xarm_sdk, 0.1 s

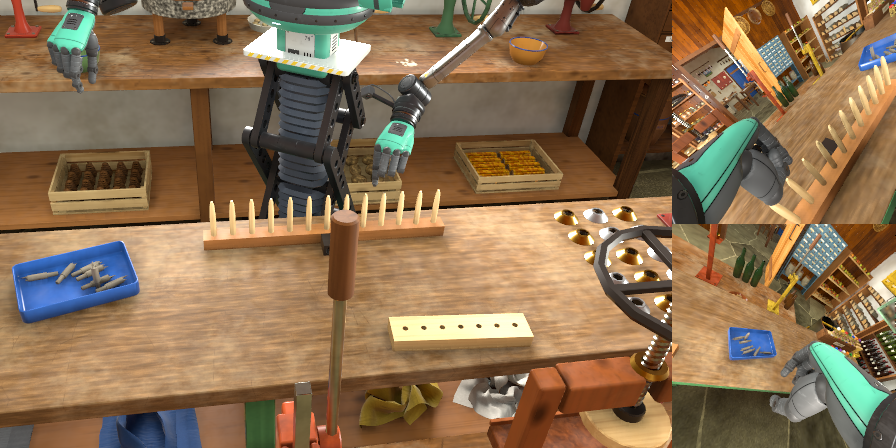R 490 -276 329, 0 0 -100, 99 14 0, 19, tips 15 23 125, 15 70 125, 6 44 74, -10 41 66, -21 39 59. L 307 308 148, 33 -7 -94, -94 -5 -32, 0, tips 21 -44 81, 17 -48 124, 6 -44 74, -10 -41 67, -22 -38 60. Base. Camera 1486 614 913, -77 -25 -59, -35 93 6
right.set_servo_cartesian([490.0, -276.4, 329.1, -180.0, -0.2, 98.3])
right.set_gripper_position(164)
right.move_thumb(15.2, 23.3, 124.6)
right.move_index(15.1, 70.1, 125.1)
right.move_middle(6.4, 43.6, 74.1)
right.move_ring(-9.8, 40.6, 65.7)
right.move_little(-21.1, 39.5, 59.2)
left.set_servo_cartesian([306.8, 308.1, 148.0, -161.0, -4.5, -88.6])
left.set_gripper_position(0)
left.move_thumb(21.0, -43.9, 80.6)
left.move_index(17.2, -47.7, 124.5)
left.move_middle(5.9, -43.8, 74.1)
left.move_ring(-9.7, -40.5, 66.7)
left.move_little(-22.4, -38.3, 60.1)
base.move(0.0, 0.0, 0.0)

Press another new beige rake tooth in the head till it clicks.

right.set_servo_cartesian([490.7, -276.4, 328.5, -179.9, -0.2, 98.3])
right.set_gripper_position(159)
right.move_thumb(15.3, 22.9, 124.6)
right.move_index(15.0, 69.7, 125.0)
right.move_middle(6.3, 43.0, 73.7)
right.move_ring(-9.8, 41.2, 65.3)
right.move_little(-20.8, 39.5, 59.3)
left.set_servo_cartesian([295.7, 327.6, 148.7, -161.0, -4.5, -89.1])
left.move_thumb(20.9, -43.7, 80.7)
left.move_index(17.0, -47.7, 124.8)
left.move_middle(5.7, -43.9, 73.9)
left.move_ring(-9.7, -40.6, 66.6)
left.move_little(-22.4, -38.3, 60.0)
base.move(0.2, 0.0, 0.0)
